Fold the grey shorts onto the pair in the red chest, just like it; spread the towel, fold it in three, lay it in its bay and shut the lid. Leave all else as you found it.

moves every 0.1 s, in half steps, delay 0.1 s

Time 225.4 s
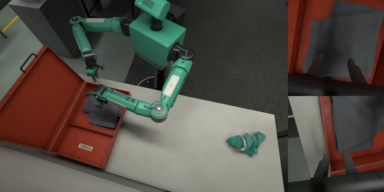C563 R401736406494598479484479404032e368686503 L416744353473596500522506597056e519688322

L455524462509504512500
L456528465511504511500
L457530467508502510500
L456534470505502507500
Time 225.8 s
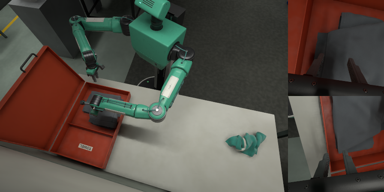C563 R401735406494598480484479404032e368685503 L406750344466594508525500597056e517694323

L457542472
L456550476
L463548482
L470542488
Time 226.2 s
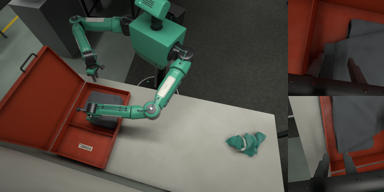C563 R401735406494598480484479404032e368685503 L395762337464593510526499597056e508702331

L479532491
L487522494
L493508498
L500500500
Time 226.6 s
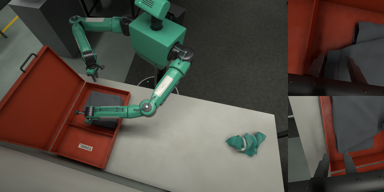C563 R401735406494598480484479404032e368685503 L391767336464593510526500597056e504705335

hold
hold
L502504499
L500510500
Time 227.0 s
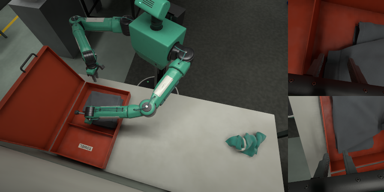C563 R401735406494598479484479404032e368685503 L391768336464593510526500597056e504705334

L500518500
L499524498
L499526498
L499524498
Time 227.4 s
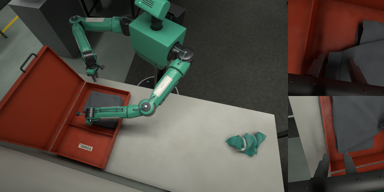C563 R401735406494598480484479404032e368685503 L390773335464593510526500597056e502708337

L499518498
L502512499
L502508499
hold
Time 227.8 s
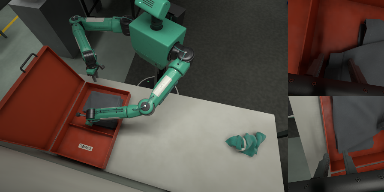C563 R401735406494598479484479404032e368685503 L390775335464593510526499597057e502710338

hold
L503508501498498501494
L503508503498498501488e499500503
L505508502e496498501
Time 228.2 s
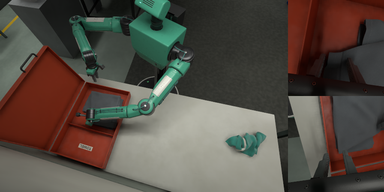C563 R401735406494598479484479404032e368685503 L390776336464593511525499597045e502710338

L505508502498500501494
L506508504
L505508502497500499495
L506508504
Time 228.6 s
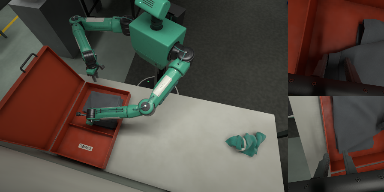C563 R401735406494598479484479404032e368685503 L390775336463592510525499597034e502709337

L505508502497500499494
L506508504
L505508502498500501494
L506508504
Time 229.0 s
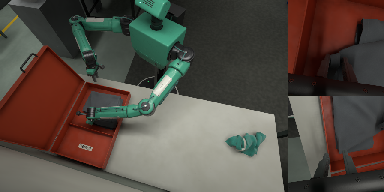C563 R401735406494598479484479404032e368685503 L390775337463592510525500597023e502709337

L506508504498500501494
L506508504
L506508504499500498494
hold
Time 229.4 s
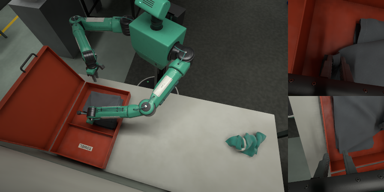C563 R401735406494598479484479404032e368685503 L390775338463592510525500597013e503709337

L506508504499500498495
L507508506
L507508506500500500495
L506508509500500500495
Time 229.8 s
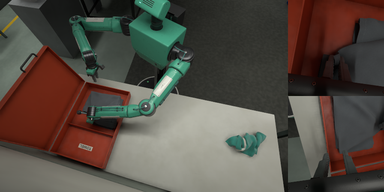C563 R401735406494598479484479404032e368685503 L390775339463593509525500597011e503709336

L506510509499500498495
hold
hold
hold
L508500505
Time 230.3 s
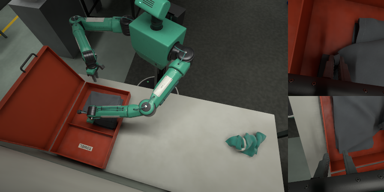C563 R401735406494598479484479404032e368685503 L391775339463593508525501597010e503709336

L511490506
L514474503
L518458502
L522446502
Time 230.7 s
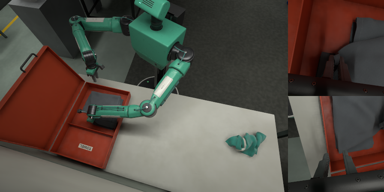C563 R401735406494598480484479404032e368685503 L393771340464593509525501597010e506707333

L527442502e521470477
L531444503e525468475
L533446502
L536446503
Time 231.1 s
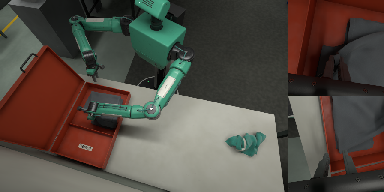C563 R401735406494598479484479404032e368685503 L398760340464593509525501597010e510702329

L540448504
L542450507
L544450509
L548452507
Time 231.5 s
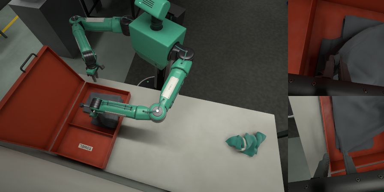C563 R401735406494598479484479404032e368685503 L406749342464593509525501597010e518696323

L550454506e537472479
L553456509
L554458511
L549464511
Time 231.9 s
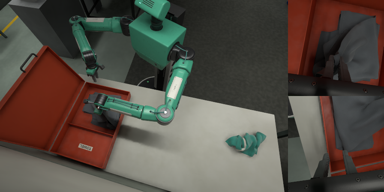C563 R401735406494598479484479404032e368685503 L418738344463593509525501597010e529690318

L544474509
L534480506
L523484504
L514492503
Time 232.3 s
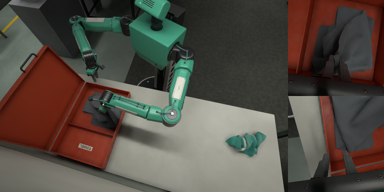C563 R401735406494598479484479404032e368685503 L425734345464593509525500597010e534688316

hold
hold
L502498499
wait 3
R503494501e499496498 L503494501e498494501
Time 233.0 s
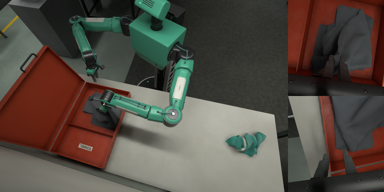C563 R401735406494598480484479404032e368685503 L426733345464593509525500597010e536688315

R503486501 L503486501e498488501
R503478501e500480496 L503476501e498482501
R503470501e500472496 L503470501e498474501
R503462501e500464496 L503462501e498464501
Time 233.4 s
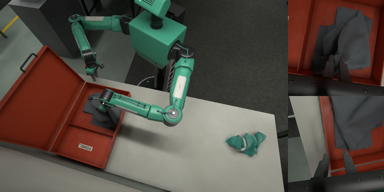C563 R401731406494598480484479404032e368680503 L426729345464593509525500597010e536683315

R504454500e500458496 L503454501e498458501
R504448500e500454496 L504446500e498454501
R502440499e500452496 L504440500e498452501
R502444499e499454496 L503444501e498454501
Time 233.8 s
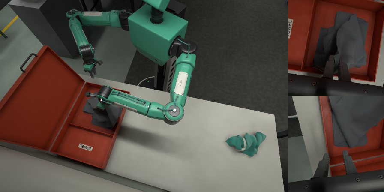C563 R401720406494598479484479404032e368670503 L426718345464593509525500597010e536673315

R503454501e499456496 L503452501e498456501
R503464501e499464496 L502464499e498464501
R503468501e499470496 L502470499e501472502
R502460499e500464496 L503458501e498466501
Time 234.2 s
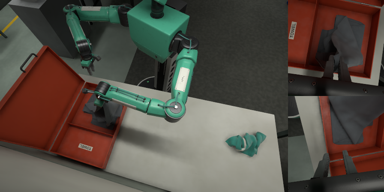C563 R401712406494598480484479404032e368663503 L426710345464593509525500597010e535666315

R503452501e499456498 L503452501e498458501
R505456502e499458496 L504456500e498460501
R504464500e500468496 L504464500e498468501
R502460499e500466496 L503460501e498466501
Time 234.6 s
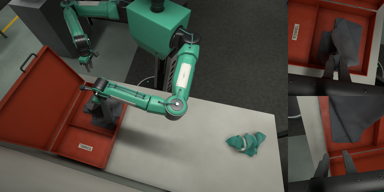C563 R401703406494598479484479404032e368654503 L426701345464593509525500597010e535657315

R502456499e499458496 L503454501e498458501
R503462501e499462496 L504460500e498462501
R504466500e500470496 L504466500e498470501
R504462500e500466496 L503460501e498466501
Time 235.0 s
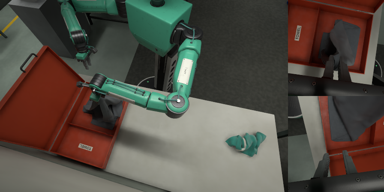C563 R401695406494598480484479404032e368646503 L426693345464593509525500597010e536649315

R503454501e501456497 L503452501e496458501
R503454501e499456498 L504454500e498458501
R503454501e499458496 L504454500e498458501
R504460500e500464496 L503460501e498464501
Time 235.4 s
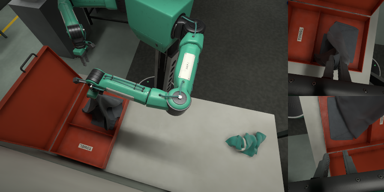C563 R401686406494598479484479404032e368637503 L426684345464593509525500597010e536640315

R504460500e500464496 L503460501e498464501
R503456501e500458496 L503454501e498458501
R503454501e499456496 L504452500e498456501
R504460500e499462496 L504458500e498464501
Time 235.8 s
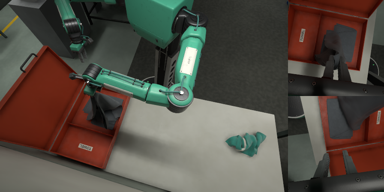C563 R401677406494598480484479404032e368628503 L426675345464593509525500597010e536631315

R504464500e500466496 L504462500e498468501
R503466501e500464496 L503466501e498464501
R503474501e499470496 L503474501e501470502
R503484501e500482496 L504482500e498486501
